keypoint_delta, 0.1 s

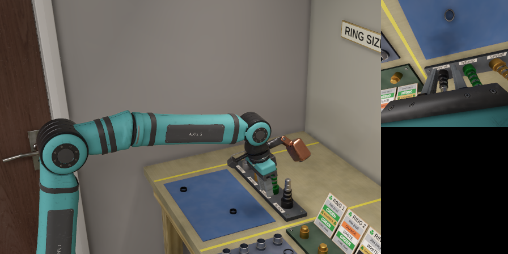R 196 919 1471, 19 98 8, -37 0 93, 32. Camera 999, -2 43 90, 100 4 0

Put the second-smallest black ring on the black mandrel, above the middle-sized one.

R436505523500500499500500499
